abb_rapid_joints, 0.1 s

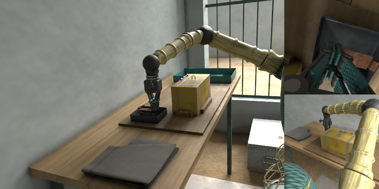R joints 120 20 58 79 -57 -77 -16, 857 -45 85, 0 0 -100, 89 -45 0, 1. Torso joints 414. Base. Camera 885 1210 529, 3 -96 -28, -100 0 -10
MoveAbsJ [120.3,19.8,57.6,78.6,-57.2,-77.3,-16.3], vmax, fine, tool0;
g_MoveTo 1.1;
Set_torso [413.5];
Set_base [0.0,0.0,0.0];

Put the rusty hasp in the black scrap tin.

MoveAbsJ [119.4,20.1,56.9,79.5,-58.0,-75.6,-15.9], vmax, fine, tool0;
g_MoveTo 0.0;
Set_torso [412.3];
